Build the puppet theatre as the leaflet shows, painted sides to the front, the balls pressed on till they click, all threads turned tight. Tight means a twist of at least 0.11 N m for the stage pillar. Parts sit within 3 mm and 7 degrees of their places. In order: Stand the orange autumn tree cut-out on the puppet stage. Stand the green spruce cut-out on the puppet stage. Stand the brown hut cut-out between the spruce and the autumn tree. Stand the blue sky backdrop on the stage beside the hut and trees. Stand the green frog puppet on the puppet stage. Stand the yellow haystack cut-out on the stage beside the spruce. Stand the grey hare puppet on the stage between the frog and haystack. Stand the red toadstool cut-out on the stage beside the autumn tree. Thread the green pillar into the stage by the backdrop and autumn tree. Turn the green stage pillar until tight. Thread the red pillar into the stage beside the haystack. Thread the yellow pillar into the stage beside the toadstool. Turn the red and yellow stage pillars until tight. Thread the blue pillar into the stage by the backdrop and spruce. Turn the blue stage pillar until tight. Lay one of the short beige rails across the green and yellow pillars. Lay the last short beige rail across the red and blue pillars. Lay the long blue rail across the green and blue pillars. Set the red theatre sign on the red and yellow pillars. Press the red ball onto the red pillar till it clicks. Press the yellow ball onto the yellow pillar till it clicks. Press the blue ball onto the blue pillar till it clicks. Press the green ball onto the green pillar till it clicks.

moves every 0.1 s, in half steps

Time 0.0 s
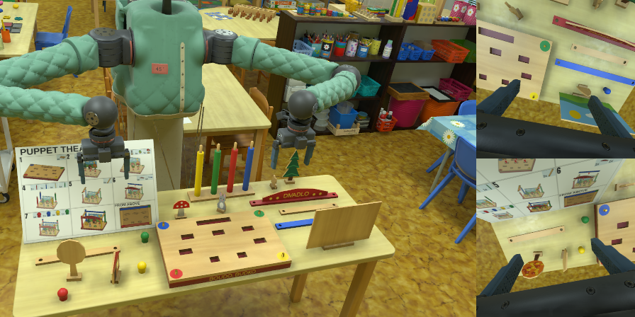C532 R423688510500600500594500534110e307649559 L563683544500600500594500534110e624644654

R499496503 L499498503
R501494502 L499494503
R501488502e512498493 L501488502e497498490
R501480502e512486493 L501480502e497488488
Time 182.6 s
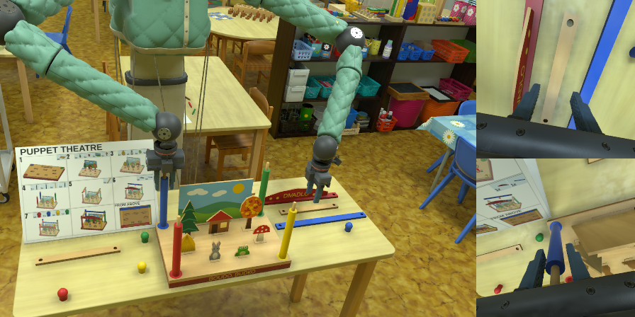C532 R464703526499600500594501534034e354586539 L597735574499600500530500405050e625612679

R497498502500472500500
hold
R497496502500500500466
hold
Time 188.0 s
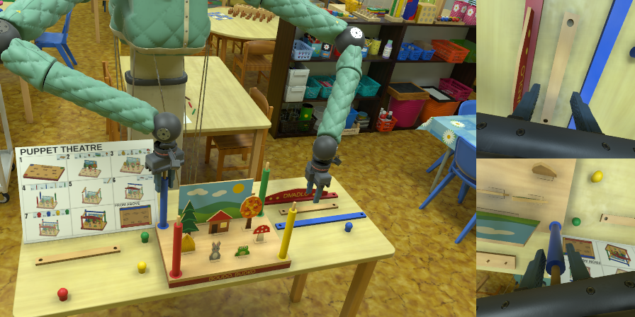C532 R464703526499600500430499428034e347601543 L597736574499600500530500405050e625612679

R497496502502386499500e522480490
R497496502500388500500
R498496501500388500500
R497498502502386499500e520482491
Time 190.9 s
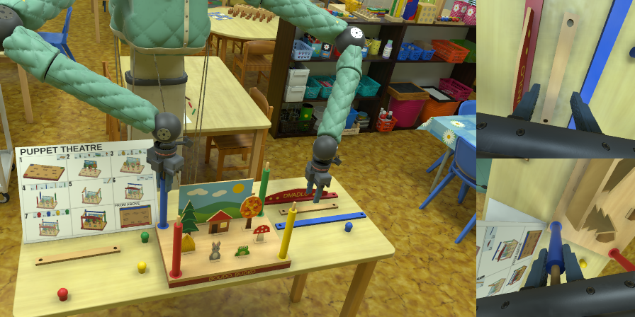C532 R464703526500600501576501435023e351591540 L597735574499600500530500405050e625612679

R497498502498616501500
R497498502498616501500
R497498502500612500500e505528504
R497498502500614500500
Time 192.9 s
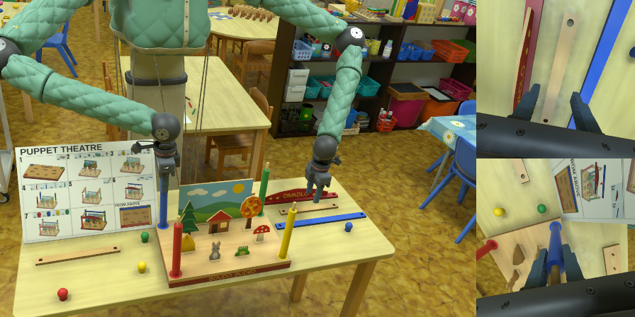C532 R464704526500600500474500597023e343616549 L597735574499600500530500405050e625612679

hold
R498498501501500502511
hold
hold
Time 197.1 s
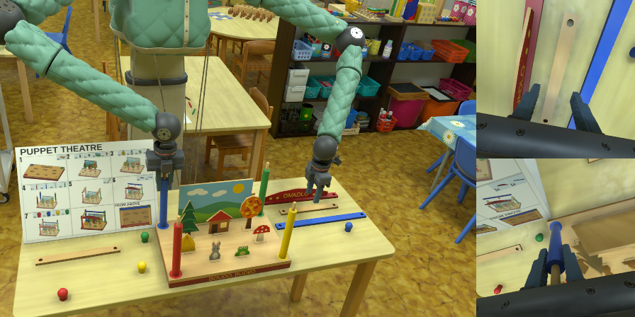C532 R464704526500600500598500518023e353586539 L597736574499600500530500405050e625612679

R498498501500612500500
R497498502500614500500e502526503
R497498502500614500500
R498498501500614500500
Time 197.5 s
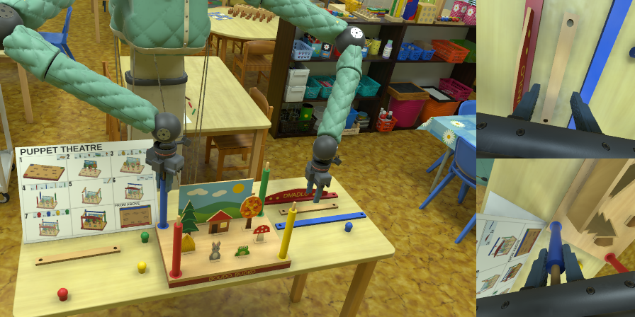C532 R464704526500600500582500443023e352591540 L597735574499600500530500405050e625612679

R497498502500616500500e506528503
R497498502500612500500
R497498502500614500500
R497498502500612500500
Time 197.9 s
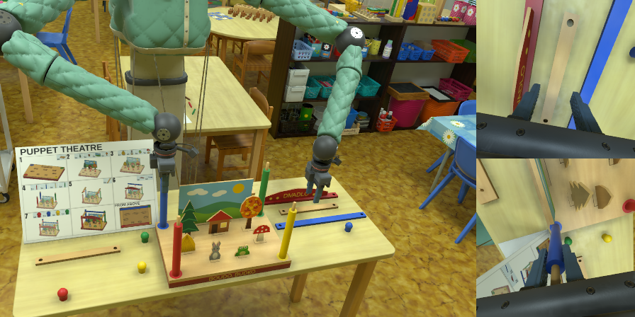C532 R464704526500600500524500403023e349595541 L597735574499600500530500405050e625612679

R497498502500614500500e503528505
R497498502500612500500
R497498502500616500500
R497498502498614501500e506530506
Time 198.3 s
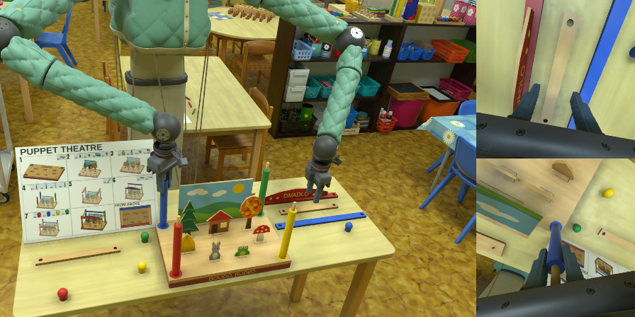C532 R464704526500600500447500415023e347601543 L597735574499600500530500405050e625612679

R497498502500614500500
R497498502500614500500
R497498502500614500500e507528505
R497498502500614500500
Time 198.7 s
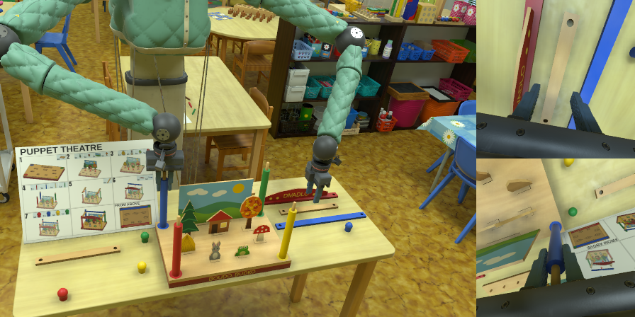C532 R464704526500600500400500491023e346606545 L597735574499600500530500405050e625612679

R497498502501614502500
R497498502500616500500
R497498502500614500500e511532507
R496498500499614503500
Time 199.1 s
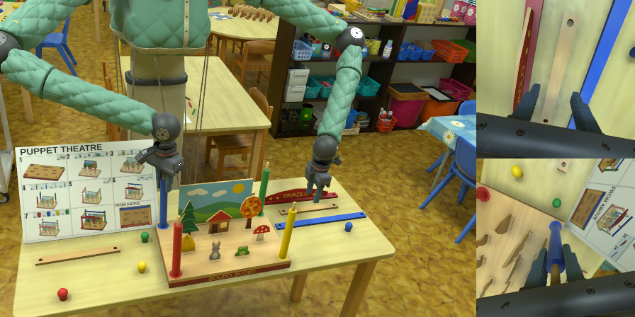C532 R464704526500600500424500565024e344611547 L597735574499600500530500405050e625612679

R496498500499616503500
R497500502501594502500
R497500502500548500500
R497500502500514500500
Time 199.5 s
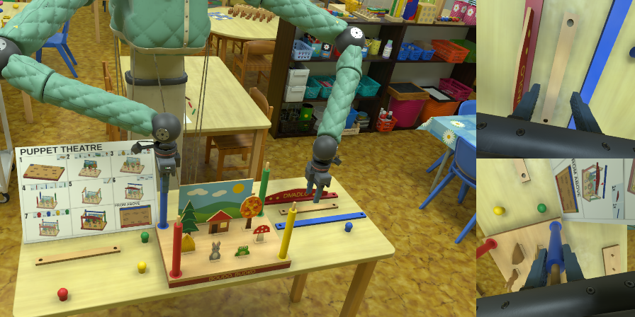C532 R464704526500600500474500597023e343616549 L597735574499600500530500405050e625612679

hold
hold
R497500502501502502521
Re515498494
hold
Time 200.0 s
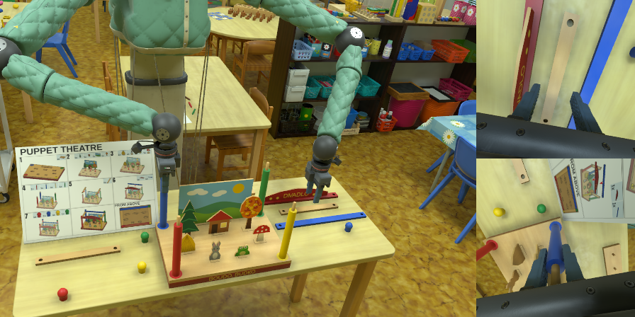C532 R464704526500600500475500597023e343616549 L597736574499600500530500405050e625612679

hold
hold
R498496501
R498486501 L497508502
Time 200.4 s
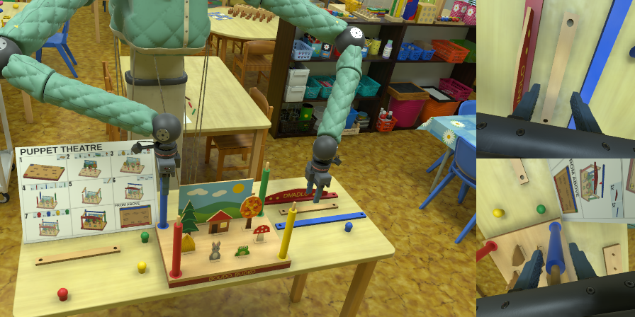C532 R464704526499600501475499597044e344615549 L597736574499600500530500405050e625612679

R498470501 L497528502501500497500
R497450502 L497546502
R497430502 L498556501
R495426499 L501550502
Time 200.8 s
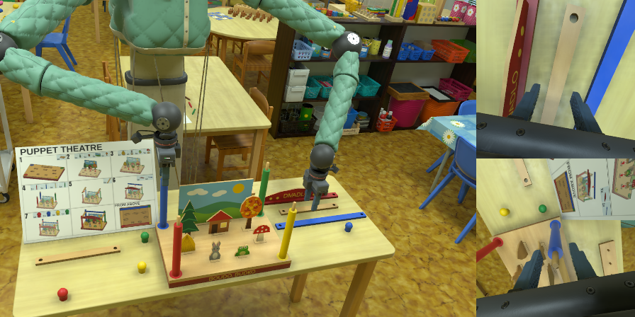C532 R464693526499600500475500597044e342612548 L597746574500600500530500405050e623617676

R488438495 L499534503
R469462486500498500506e484480500 L499514503500500500460
R445486472e467482507 L497502502500500500460
R425512462499498498500e458492515 L497496499500500500460
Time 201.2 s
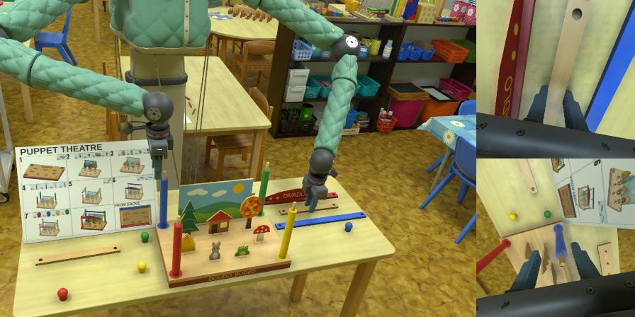C532 R456687522499600500475500597050e336607549 L597749575500600500530500405025e621620675

R412530456499496498500e452502521 L497496499499500498475
R410540453e455504522
R410546453500496500500e463506519
R413548453500496500500e467508519 L499498503
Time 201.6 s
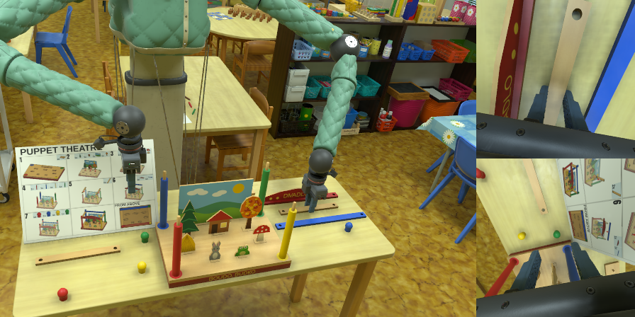C532 R438696513500600500472500596050e325606554 L597749574501600500530500405025e621620675

R413552453500496500500e472510519
R417554456
R418558458500498500500
R423560459500496500500
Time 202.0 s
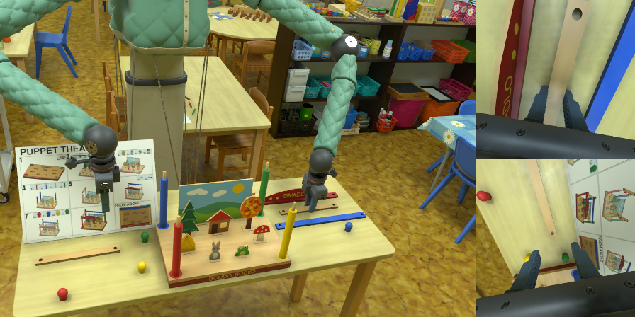C532 R424706504500600501470499595050e317607559 L597749575500600500530500405025e621620675

R422566457
R431570464497498499500
R437576467497498499500e509526504
R451576475e520528498
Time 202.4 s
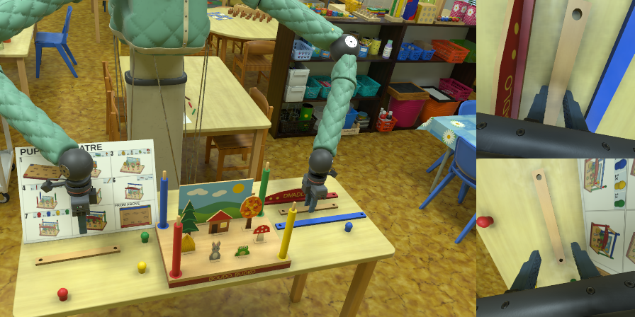C532 R407724495500600500468500595050e314611562 L597749575501600500530500405025e621620675

R469568483500498500500
R483558494
R492540498
R497522502
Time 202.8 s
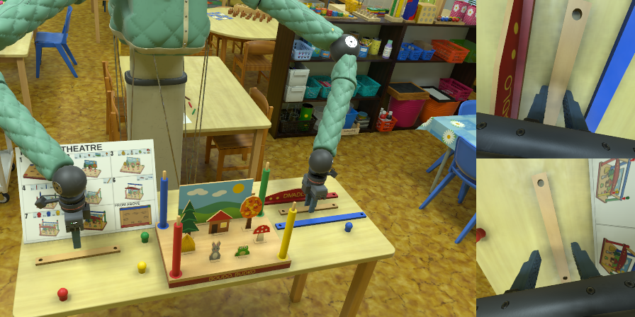C532 R404735494500600501467499594050e317616562 L597749574501600500530500405025e621620675

R499508503
hold
hold
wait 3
R501496502
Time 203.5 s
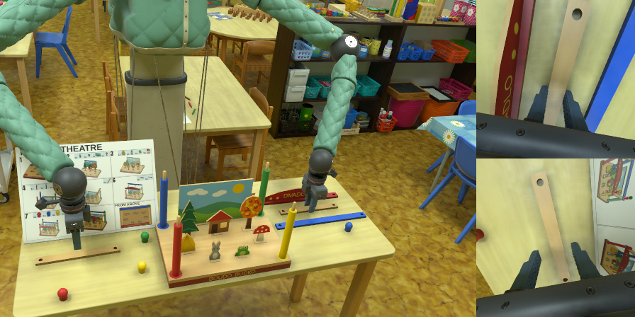C532 R404736494500600500467500594050e317617562 L597749574501600500530500405025e621620675

R504496502
hold
hold
hold
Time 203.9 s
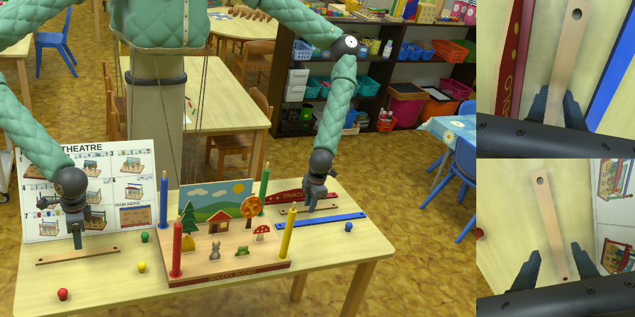C532 R405735494500600500467500594050e317617562 L597749574501600500530500405025e621620675

L498476501
L498452501500498500500e506480494
L494422494500494500500
L489400488500488500500
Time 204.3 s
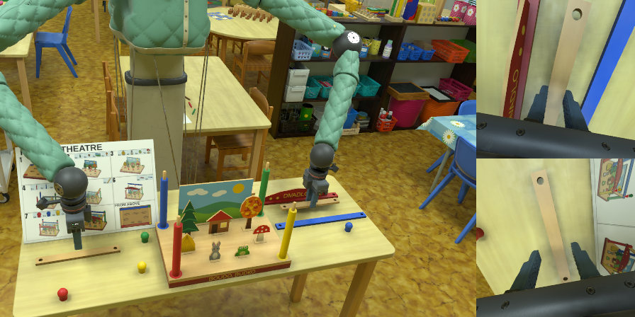C532 R405735494500600500467500594050e317617562 L597741574501600500532500405025e624615677

L477390476500478500500
L469390467501468502500e504472479
L460398459501460502500e498478464
R498498501 L455400450500452500500e494484457
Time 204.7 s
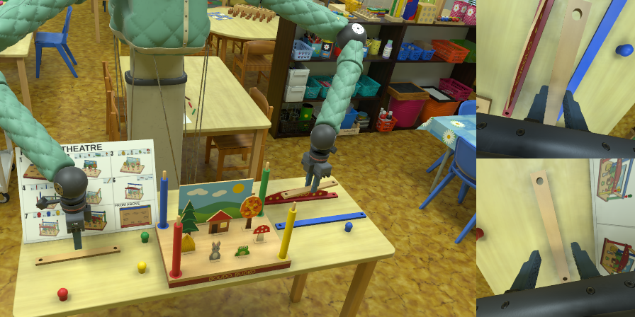C532 R404735494500600500467500594050e317617562 L591720568500600500551500414025e626608676

L449408444500448500500e488490447
L449416444500446500500
L444418440500444500500
L444424440500442500500
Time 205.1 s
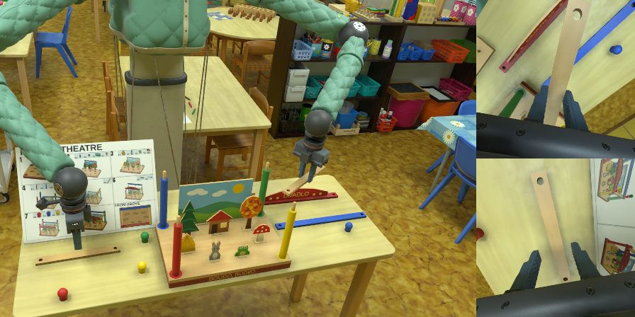C532 R404735494500600500467500594050e317617562 L582704557501600500577500436025e624605668

L445428437500442500500
L443430438500440500500e470500425
L441432435500438500500e467496420
L442436436498440501500e465500423
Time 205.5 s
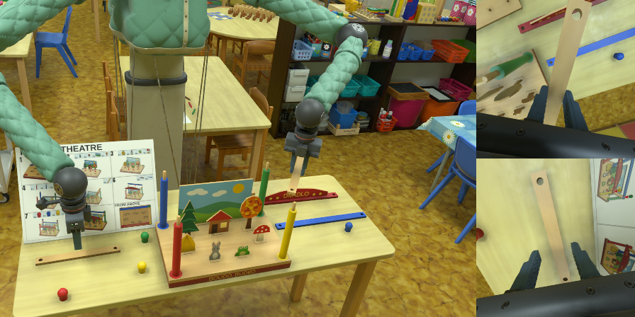C532 R404736494500600500467500594050e317617562 L568688542500600501598500478025e619604655

L442442436498440501500e459506422
L446452439500442500500e458504423
L454472448500450500500
L464490461500460500500
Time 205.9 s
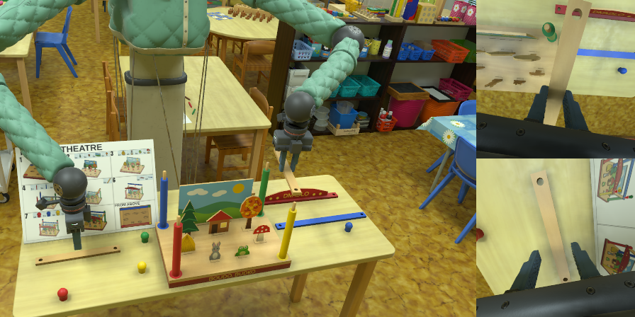C532 R404736494500600500467500594050e317617562 L557679529500600501598500518025e613604642

L478512478498474501500
L492526493
L499522503
L501508502500500500500
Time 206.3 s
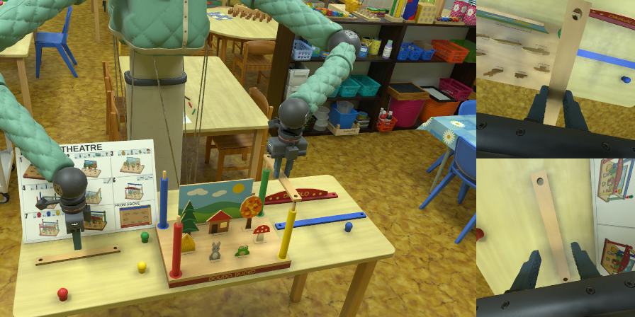C532 R404736494500600500467500594050e317617562 L554682526500600500596500530025e610607639

hold
hold
hold
hold
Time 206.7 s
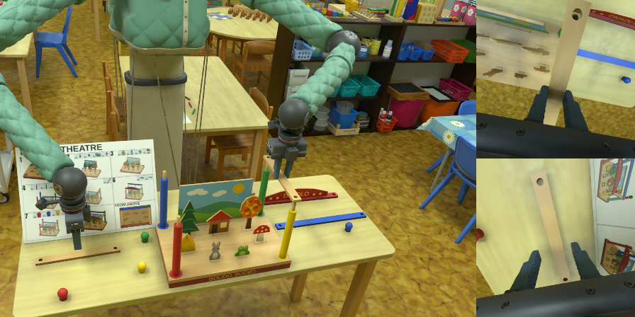C532 R404736494500600500467500594050e317617563 L554683526500600501595500530025e609607639

hold
hold
L503498505
L504496507
hold
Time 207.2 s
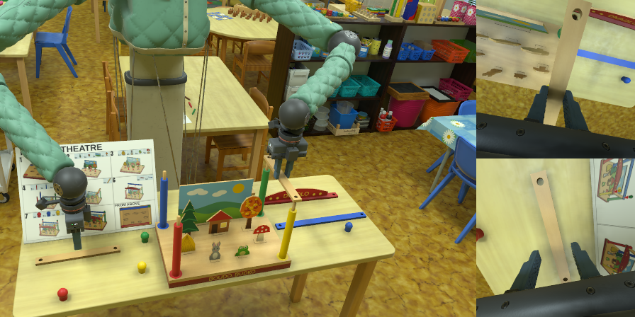C532 R404736494500600500467500594050e317617562 L554683526500600501595500530025e610607639

L502496503
hold
hold
L499504503
L499510503
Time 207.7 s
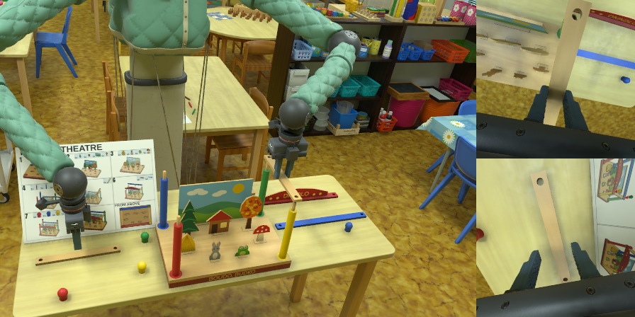C532 R404736494500600500467500594050e317617562 L554683526500600501595500530025e610607639

L500512504
L502510503
L502512503
L502514503
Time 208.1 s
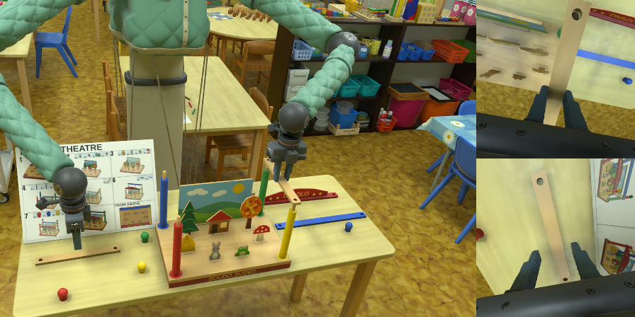C532 R404736494500600500467500594050e317617562 L554686526500600501595500530025e609609639

hold
hold
hold
hold
L501506502
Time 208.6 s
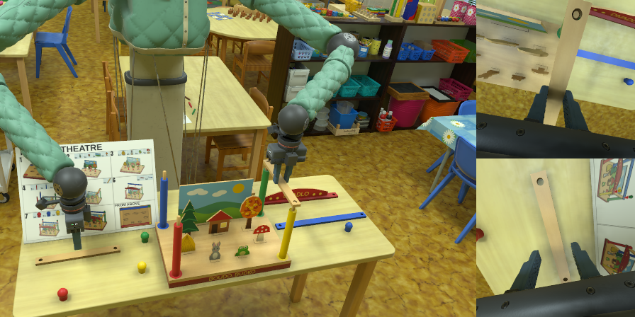C532 R404736494500600500467500594050e317617562 L554687526500600501595500530025e609609639

L501514502
L499522503
L501522502e486508483
L502516503e487508485
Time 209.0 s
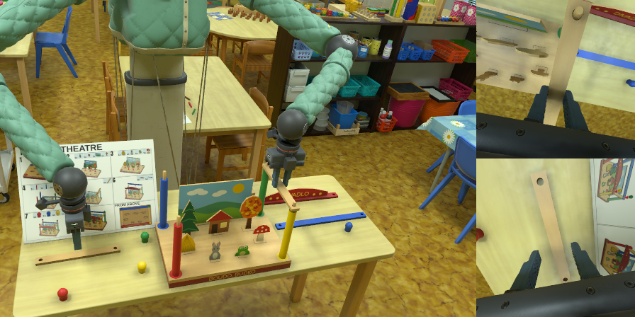C532 R404736494500600500467500594050e317617562 L554691526500600501595500530025e608611639

L502508503
L500504504
L501500502
hold
hold
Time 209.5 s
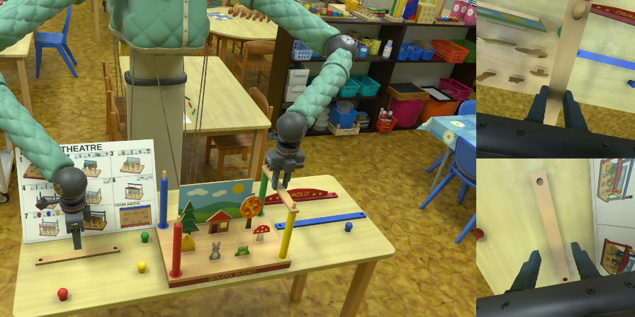C532 R404735494500600500467500594050e317617562 L554693526500600501595500530025e608611639

R501496502 L501498502500500500519
hold
hold
L502498503
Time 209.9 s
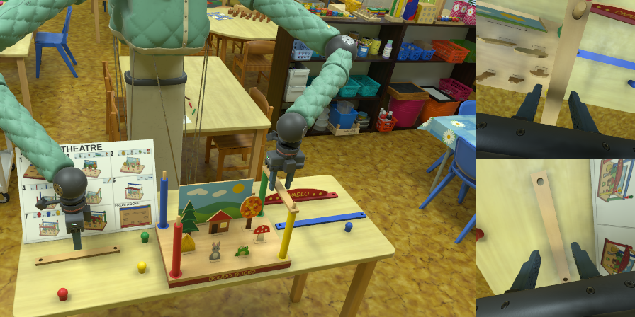C532 R404736494500600500467500594050e317617562 L554694526500600501595500530044e608612639

R501500502 L502494503
R501518502 L500480504
R501538502498500501500 L502462503
R499552503 L509452508499506498500
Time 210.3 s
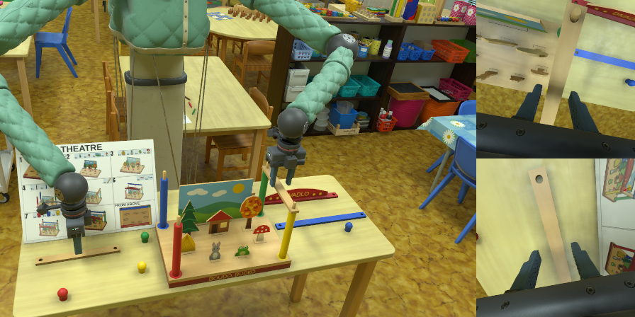C532 R404740494500600500467500594050e319619562 L554690526500600501595500530044e609610639

R499552503 L520458514500516500506
R499540503 L538478526500532500500
R501524502498500501460 L554498538500548500500e520486527
R501508502498500501460 L569516548500558500500e524490537
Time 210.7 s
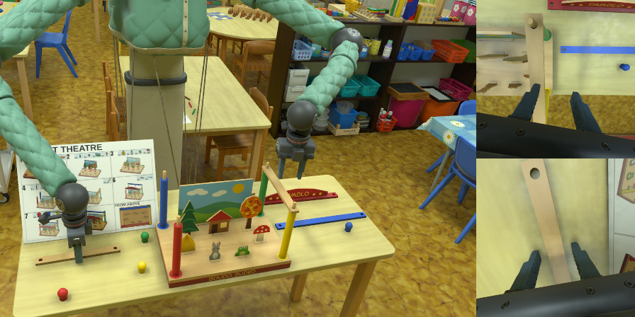C532 R404749493500600500467500594049e322624562 L563686532500600500600500503050e613606645

R502500503500500500460 L572526548500562500500e522494538
R501496502500500500460 L575538549500562500500
L574544547500562500500
L571544547500560500500
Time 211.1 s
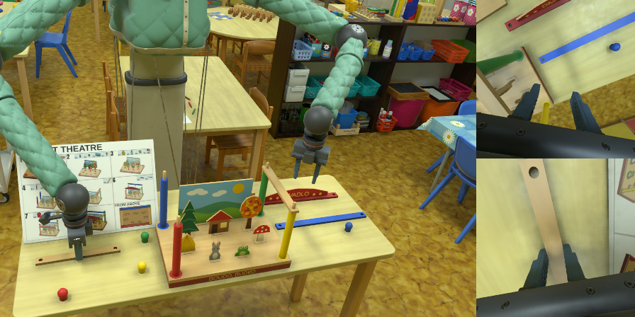C532 R404749494499600500467500594025e323624562 L578694541500600500592500461050e619605655

L572548548500562500500
L572552548500562500500
R499496503 L571554547500562500500e507508524
L564558544500558500500e504508519
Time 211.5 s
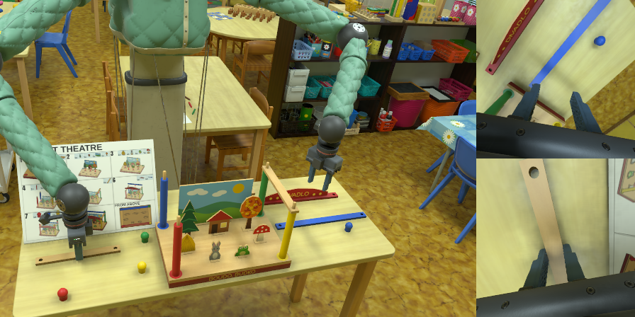C532 R404749494500600500467500594025e323624562 L593705550500600500566500425050e623606665

L566564543499556498500
L557570539498552501500
L550574534500544500500
L536574526500532500500
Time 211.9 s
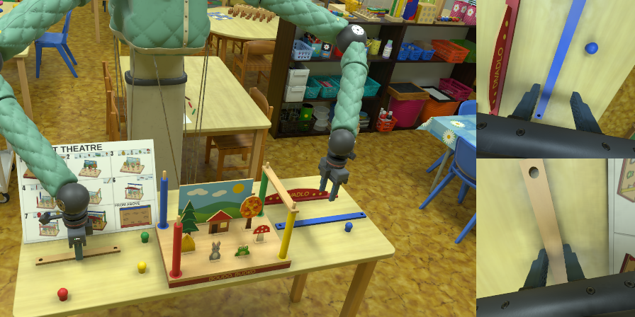C532 R404749494499600500467500594025e323624562 L605721557500600500537500407050e624609670

L522566517499520498500
L509548508499510498500e484524477
L502532503
L498512501
